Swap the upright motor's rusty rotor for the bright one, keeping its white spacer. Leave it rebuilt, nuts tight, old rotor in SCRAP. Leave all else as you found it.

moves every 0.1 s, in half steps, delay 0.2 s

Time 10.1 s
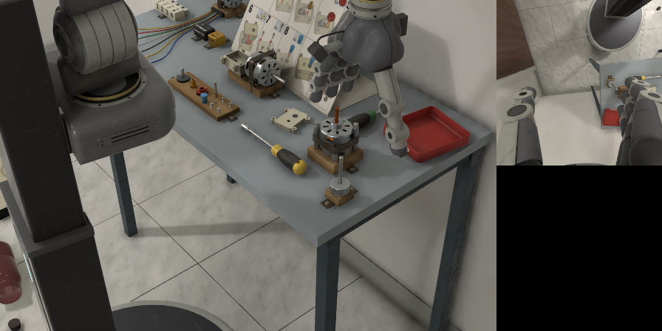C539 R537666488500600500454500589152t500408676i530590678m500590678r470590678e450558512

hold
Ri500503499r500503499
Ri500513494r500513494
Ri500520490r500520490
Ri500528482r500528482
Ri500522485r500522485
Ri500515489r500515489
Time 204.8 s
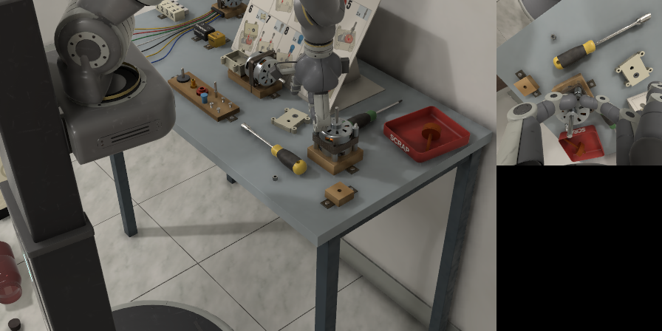C539 R527736582500600500490500599003t500484658i530620661m500511660r470617663e499585535

R501502499500614500500t500506497i500494504m500490495r500497503
R501502499500608500500e486492532
R501500499500570500500t500507496i500497502m500489494r500497502
R500500500500526500500
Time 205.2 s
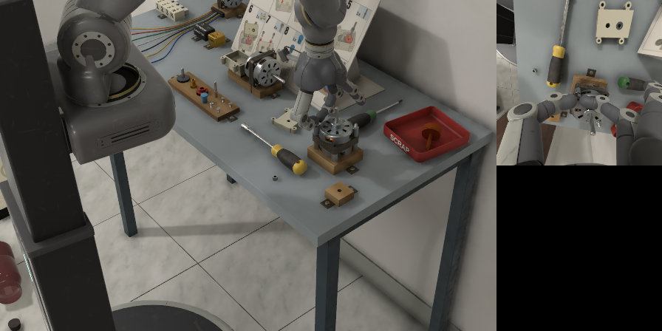C539 R528736581500600500576500565003t500484658i530615665m500511660r470619662e496582543

Rt500509495i500498502m500487493
hold
Rt500508496i500497502m500488494
R500502500500496500500t500503498i500499500m500495497r500502498
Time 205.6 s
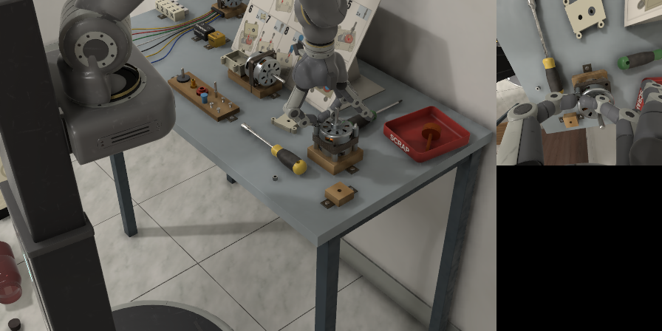C539 R528736581500600500593500538003t500484658i530611667m500510660r470611668e494581546

R500502500500490500500t500499500i500501499m500501500r500501499
R500502500500466500500t500498500m500502500
R499502501500436500500t500497500m500503500
R499500501500410500500i500501499
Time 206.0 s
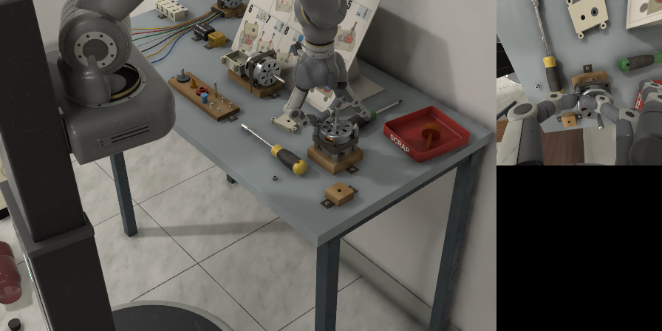C539 R528736581500600500590500544003t500484658i530610668m500510660r470608671e495581546

R499500501500392500500
R497500500500388500500t500501500i500505497m500502500r500508494
R497500500500390500500i500509494r500506496e517514463
R500500500500392500500i500510493r500513490
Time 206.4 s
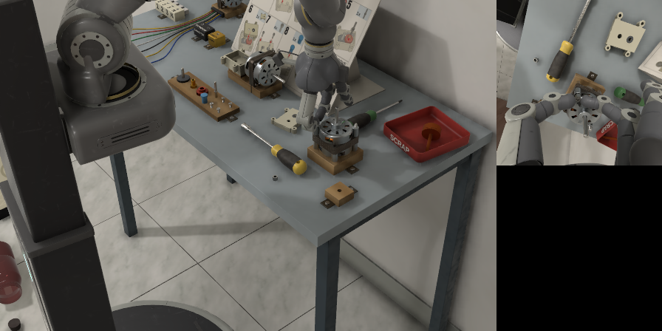C539 R528736582500600500538500592008t500481658i530611667m500513660r470607671e497583540

R500500500500394500500i500507494r500510492
R499500499500396500500i500505496r500507495
R497500500500396500500i500502498r500505496
R499500499500416500500i500505496
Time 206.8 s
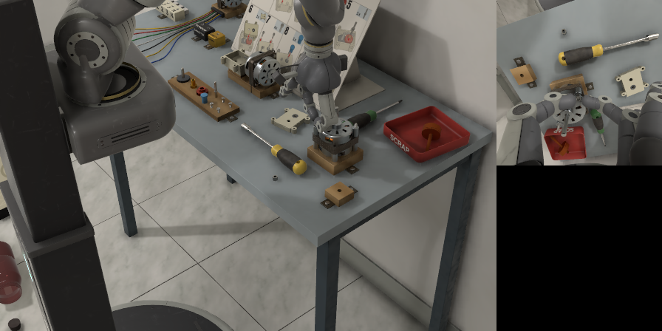C539 R527736582500600500458500591008t500483658i530622660m500514660r470614666e501586532

R501500499500460500500r500505496
R501500501500490500500i500503497r500505496
Rr500505496
Rr500505496
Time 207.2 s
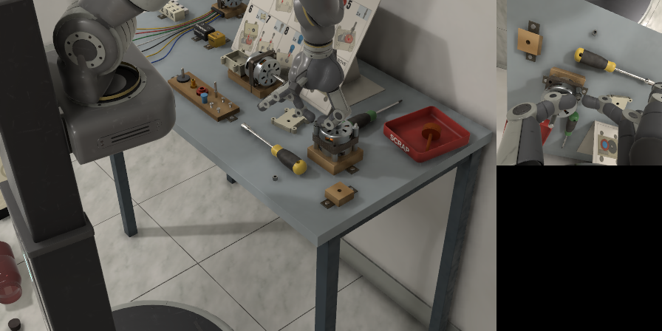C539 R527736581500600500420500561008t500483658i530625657m500514660r470617664e502588528

R499500499500504500500t500505500m500495500r500505495
R499500499500506500500
R500500500500508500500t500505500m500495500e500502497
R499500501500508500500t500500499m500499499e501502499
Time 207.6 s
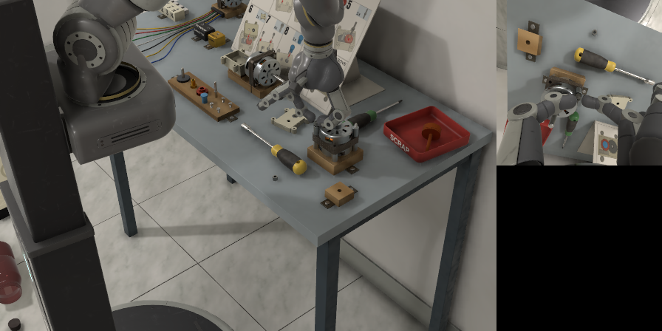C539 R527736581500600500421500562005t500484658i530625657m500513660r470621660e502588528

R499502501500522500500t500503498i500497502m500495497r500504497e500500506
R499502501500548500500i500495504r500503498
R500502503500574500500t500504498i500495505m500495498r500502498
R501502501500592500500r500499501
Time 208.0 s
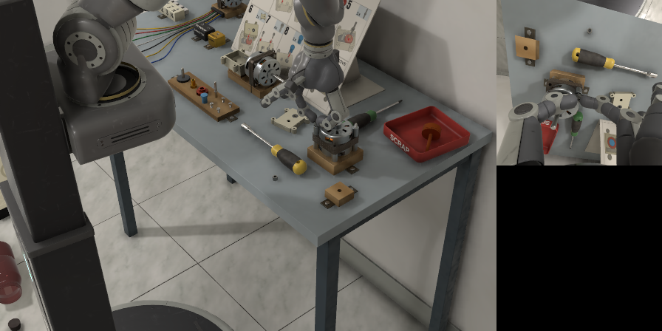C539 R527736581500600500431500572003t500485658i530623658m500511660r470621661e502588528

R501502501500602500500i500495504m500494497
R501502501500608500500t500505498i500497502m500493497r500500499
R501502501500610500500t500506497m500492496r500499500e487488531
R501502501500612500500i500497502r500499501
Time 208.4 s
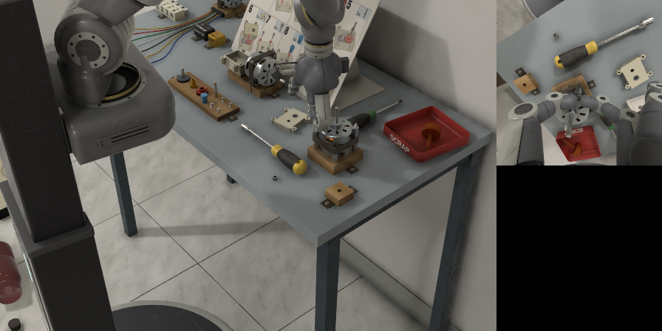C539 R528736581500600500495500600003t500485658i530618663m500511660r470620661e500585534

R503502500500614500500i500496503m500491495r500495504
R501502499500612500500
R501502499499600499500t500507496i500496503m500489495r500497502
R501502499499560499500t500508496m500489494r500497502
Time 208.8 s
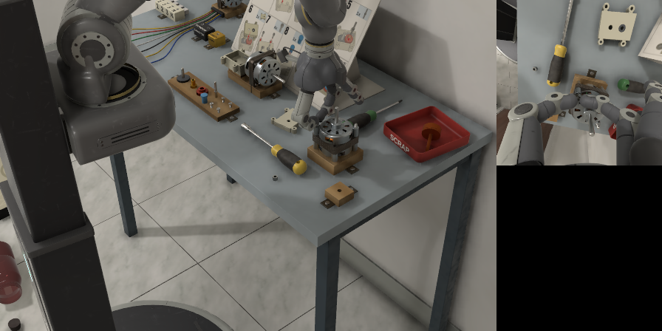C539 R528736581500600500573500569003t500485658i530615665m500511660r470617664e497583541

Rt500508495i500497502m500488493r500497502
hold
Rt500509495i500497502m500487493r500496502
Rt500507496i500499501m500490495r500498501
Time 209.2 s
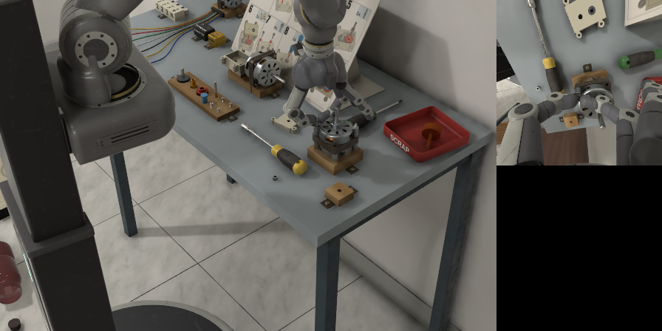C539 R528736581500600500593500537003t500485658i530611667m500511660r470613666e494581547

R500502500500494500500t500502499i500501500m500497499r500501500
R500502500500482500500t500499500m500501500r500503498
R500502500500454500500t500497500i500501499m500503500r500502499e511506476
R499502501501426501500
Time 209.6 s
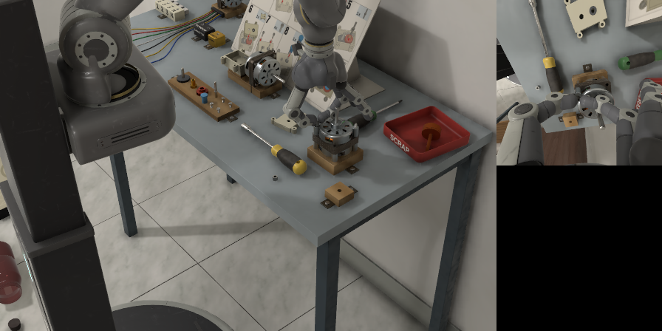C539 R528736581500600500591500540003t500485658i530611668m500511660r470612667e494581547

R500502500501404501500
R500500500500390500500t500499500i500501499m500502500r500501499
R499500501500388500500t500501500i500507495r500506495
R499500501500390500500i500510493r500509493
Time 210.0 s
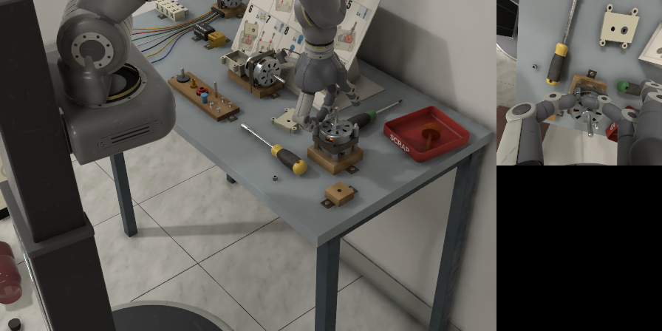C539 R528737581500600500552500585008t500482658i530611667m500514660r470613666e497583540

R499500499500392500500i500510492r500509493
R497500500500396500500i500507494r500506495
R499500501500396500500
R499500499500398500500
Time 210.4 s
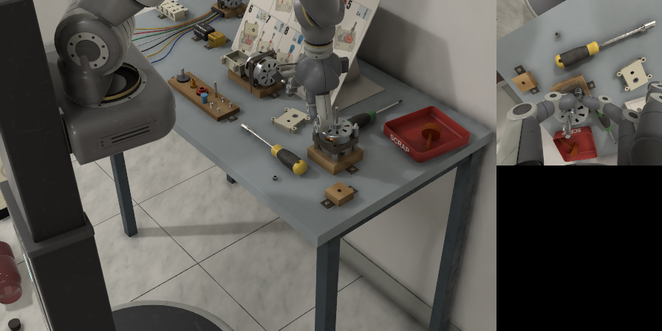C539 R527737581500600500471500596008t500483658i530621660m500515660r470622660e500586533

R500500500500428500500e510512478
R500500500500470500500
hold
hold
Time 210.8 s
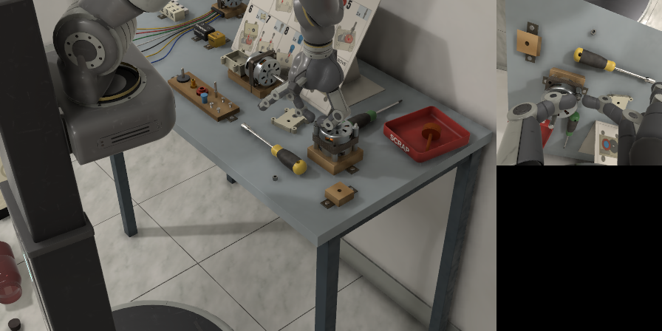C539 R527737581500600500421500561008t500483658i530623658m500515660r470623658e502588528

R499500501500506500500t500505500i500501499m500495500r500501499
R500500500500508500500
R500500500500508500500t500500499i500501499m500495500
R499500501500514500500t500500499m500499500
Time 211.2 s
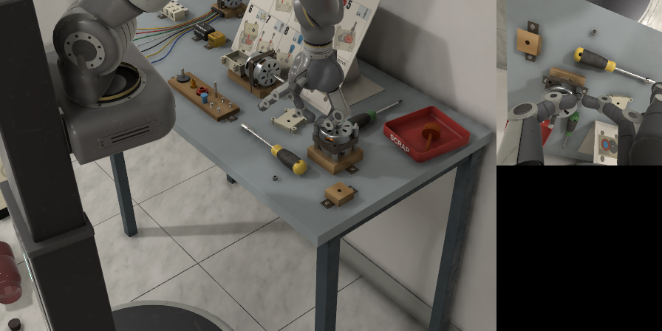C539 R527737581500600500422500562005t500484659i530624658m500513660r470624658e502588527

R499502501500538500500t500503498i500498502m500495497r500498502
R500502500500564500500t500504498i500496504r500496504
R500500500500586500500i500495505r500495504
R501500501500600500500i500495504e490488528
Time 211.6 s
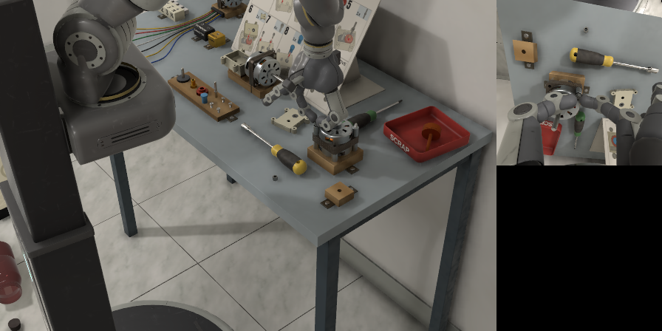C539 R527737581500600500437500578003t500484658i530624658m500511660r470624658e502588529

R501502501500606500500t500504498i500499501r500498501
R501502501500608500500t500505498i500500499m500495497r500497502
R500500500500610500500i500498501m500494497r500497503
R501500499500614500500t500506497m500493496r500496503
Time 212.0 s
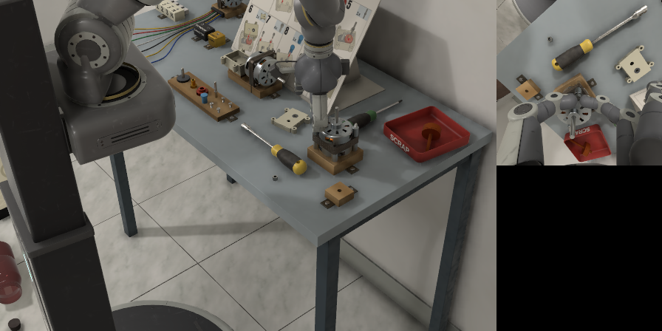C539 R528737581500600500508500600003t500484658i530620661m500511660r470619661e500585535

R501502499500614500500i500495504m500492496r500496503e487492533
R501502499500608500500
R501502499500574500500t500507497i500496503m500490495r500498502
R500500500499532499500t500507496i500497502m500490494r500498502
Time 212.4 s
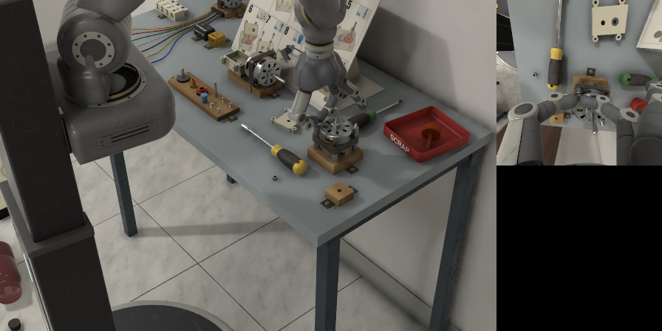C539 R528736581500600500581500559003t500485658i530616664m500511660r470614665e496582542

Ri500497502m500489494r500497502
R500502500500498500500t500508495i500497502m500488493r500499501
hold
Rt500508496i500498502r500499501
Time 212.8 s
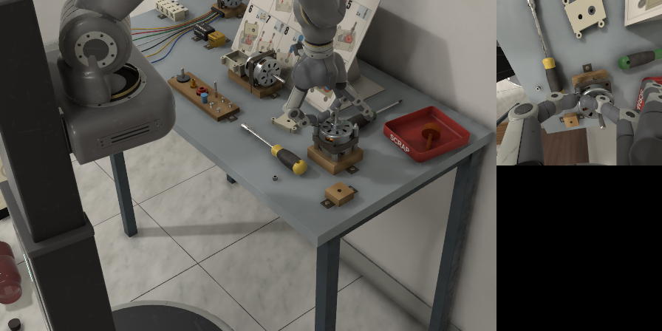C539 R528736581500600500593500537003t500485658i530612667m500511660r470612667e494581546

R500502500500496500500t500504498i500499500m500494497r500498501
R500502500500490500500t500499500i500501499m500501500r500499500
R500502500500468500500t500498500m500502500
R500502500500438500500t500497500m500503500r500501499
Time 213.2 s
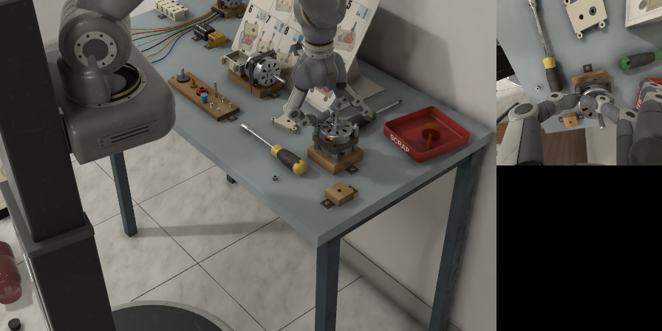C539 R528736581500600500592500539003t500485658i530610668m500511660r470611668e495581546

R500500500500412500500
R499500501500394500500
R499500501500388500500t500500499i500505497m500501500r500504497e519516458
R499500501499388501500t500501500i500509494r500509494
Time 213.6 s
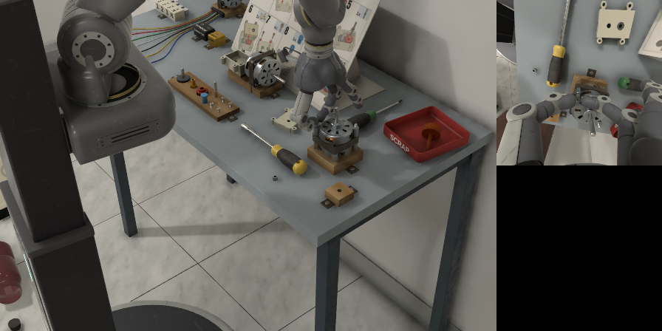C539 R528737581500600500559500580008t500483658i530611667m500514660r470611667e496582542

R500500500500392500500i500510493r500510492
R497500500500394500500i500507494r500509493
R497500500500396500500i500504496
R500500500500398500500i500503497
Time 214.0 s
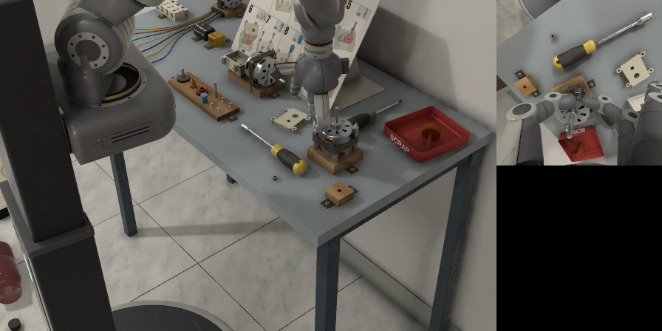C539 R527737582500600500479500598008t500483658i530621660m500514660r470620661e500586534

R500500500500414500500i500505496
R500500500500452500500
hold
Ri500501499
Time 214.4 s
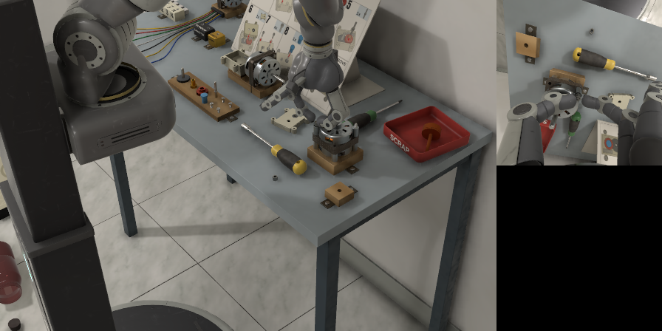C539 R527737581500600500422500562008t500483658i530622659m500514660r470624658e502588528

hold
R500500500500502500500t500505500m500495500r500501499
R500500500500506500500
R500500500500508500500t500500499m500495500
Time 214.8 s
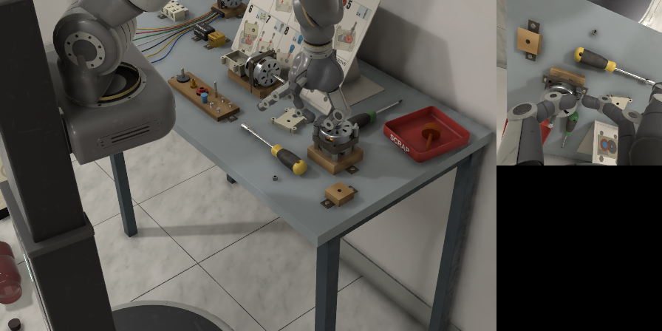C539 R527737581500600500421500561008t500483658i530624657m500514660r470624658e502588528

R497502500500508500500t500500499m500499500
R497502500500520500500t500503497i500498501m500495497r500499501e501502501
R500502500500546500500i500497503r500497502
R500502500500572500500i500495504r500497503
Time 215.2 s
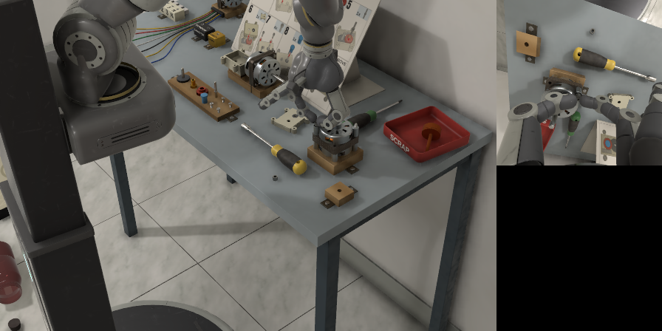C539 R527736581500600500425500566003t500484658i530624657m500511660r470625657e502588528

R500500500500592500500t500504498i500495504r500497503
R501500501500602500500t500505498i500497502m500495497r500495504
R500500500500606500500m500494497r500497502
R500500500500608500500t500506498i500505496m500493497r500498502e489490529
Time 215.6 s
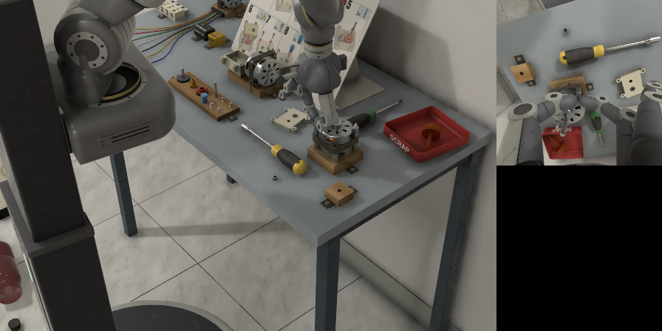C539 R527737582500600500474500597003t500484658i530616665m500511660r470622660e501586532

R501502499500612500500t500506497i500504496m500492496r500496503
R501502499500614500500
R501502499500612500500t500507497i500503498m500491495r500497502
R501502499500602500500t500507496m500490494r500497502
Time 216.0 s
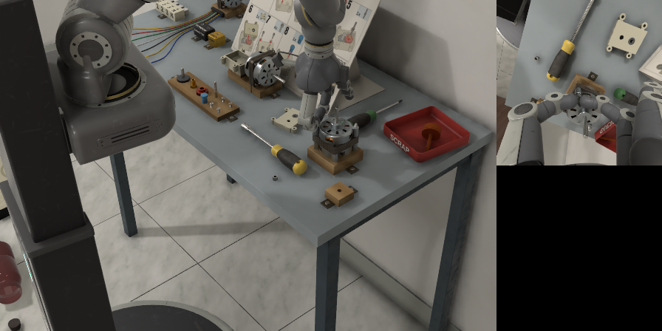C539 R528737581500600500555500584003t500485658i530615665m500511660r470617663e498584538

R500502500500562500500i500503497m500489494r500496502
R500502500500522500500
Rt500508496i500501499m500488493r500496502
hold
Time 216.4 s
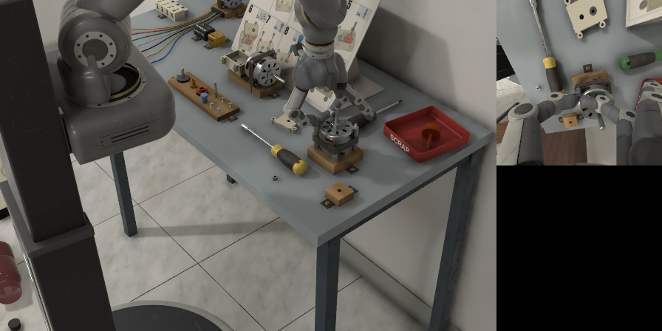C539 R528737581500600500593500538003t500485658i530614666m500511660r470612667e495582545

R500502500500496500500t500507496i500503498m500490494r500499501
R500502500500492500500t500502499i500501499m500496498r500501500
R500502500500484500500t500499500m500501500r500501499
R500502500500458500500t500498500i500499500m500502500
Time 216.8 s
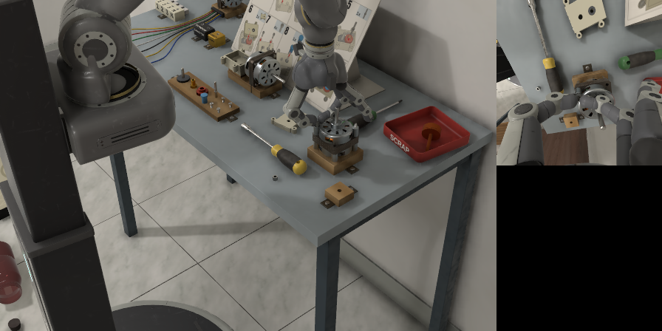C539 R528737581500600500593500538003t500485658i530613667m500511660r470610668e495582545

R499502501500428500500t500497500i500498502m500503500
R499500501500404500500t500498500i500497503m500502500e516510467
R499500501500390500500
R499500499500388500500i500505496m500501500r500505497
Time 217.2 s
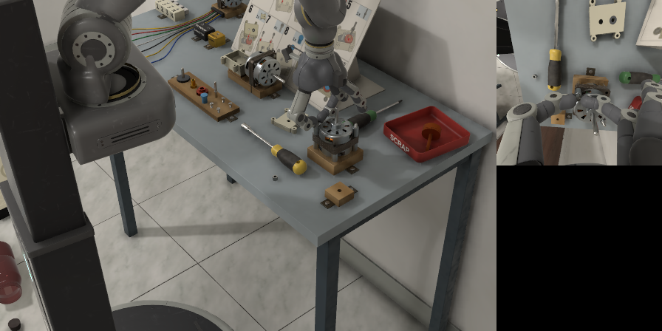C539 R528737581500600500571500571006t500483658i530612667m500513660r470610667e496582543

R500500500500390500500t500501500i500508494r500507495
R499500501500392500500i500511492r500508495
R497500500500396500500i500507495r500507495e516518461
R499500499500396500500i500505496r500506496
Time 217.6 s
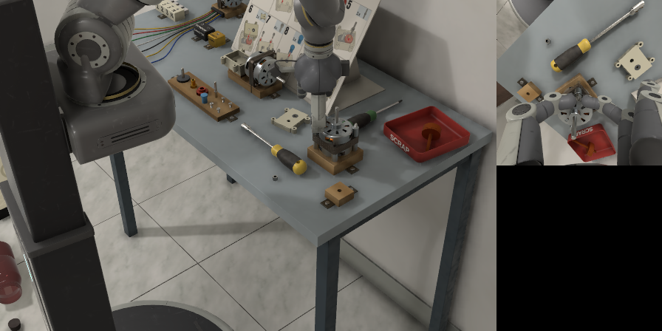C539 R528737582500600500493500600008t500483658i530614666m500514660r470615664e500585535

R499500499500396500500i500505495r500505496e513520464
R500500500500424500500i500506495
R500500500500468500500
R501500501500494500500
